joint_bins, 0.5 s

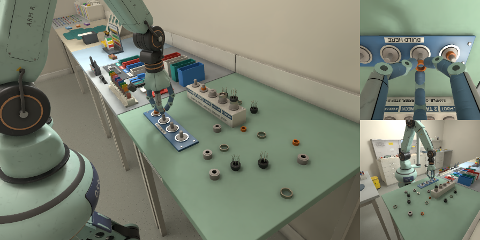R joints -32 18 126 -8 29 -38, 315 205 63, 1 1 -100, 22 97 1, 14, tips 0 -13 146, 14 8 146, -14 8 146. Torso joints 277. Base. Camera 259 -559 497, 13 83 -54, 97 -22 -11

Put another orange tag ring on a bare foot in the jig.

129 140 130 124 115 131 0 128 128 128 128 128 128 128 128 128 128 128 128 128
